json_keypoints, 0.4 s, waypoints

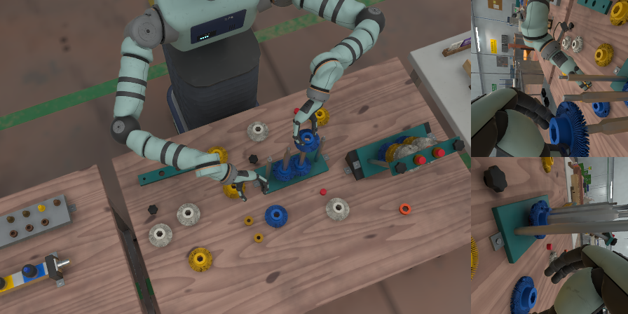R 657 -91 78, 57 8 -81, -4 100 7, 51, tips 12 8 104, 18 71 105, 3 71 105. L 606 99 244, 59 6 -81, -18 98 -6, 31, tips 13 -22 104, 17 -65 107, 4 -67 105. Base. Camera 1094 -308 1525, -37 13 -92, 37 93 -1
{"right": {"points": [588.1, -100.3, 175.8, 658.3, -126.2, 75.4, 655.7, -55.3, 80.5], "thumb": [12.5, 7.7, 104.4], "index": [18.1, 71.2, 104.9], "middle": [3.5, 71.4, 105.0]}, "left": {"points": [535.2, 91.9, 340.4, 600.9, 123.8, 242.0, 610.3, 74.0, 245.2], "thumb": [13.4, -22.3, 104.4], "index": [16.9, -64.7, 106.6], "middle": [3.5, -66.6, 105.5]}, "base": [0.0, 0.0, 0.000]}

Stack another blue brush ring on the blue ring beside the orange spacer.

{"right": {"points": [658.5, -37.3, 153.9, 721.6, -80.5, 54.9, 736.0, -11.4, 59.1], "thumb": [12.2, 7.4, 104.4], "middle": [3.4, 72.1, 105.0]}, "left": {"points": [535.0, 94.6, 340.5, 602.2, 118.7, 242.4, 608.6, 83.0, 244.7], "thumb": [14.6, -34.4, 101.0], "index": [16.6, -52.2, 104.7], "middle": [3.5, -66.4, 105.4]}}
